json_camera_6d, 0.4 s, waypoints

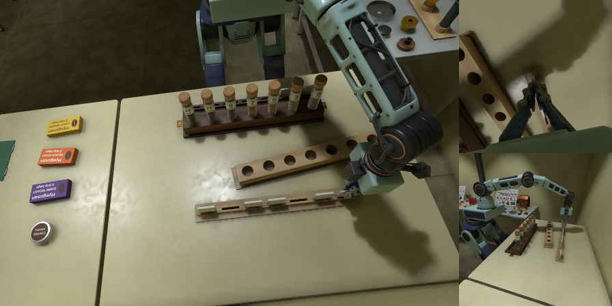R 308 96 673, 7 43 90, 9 89 -44, 4. Base. Camera 728, -8 -44 -90
{"arm": {"position": [0.308, 0.096, 0.673], "rotation": [0.993, -0.116, -0.026, 0.093, 0.893, -0.440], "gripper": 0.004}, "base": [0.000, 0.000, 0.000]}

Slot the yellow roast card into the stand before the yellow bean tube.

{"arm": {"position": [0.290, 0.048, 0.630], "rotation": [0.992, -0.124, -0.027, 0.100, 0.892, -0.441], "gripper": 0.000}, "base": [0.000, 0.000, 0.000]}
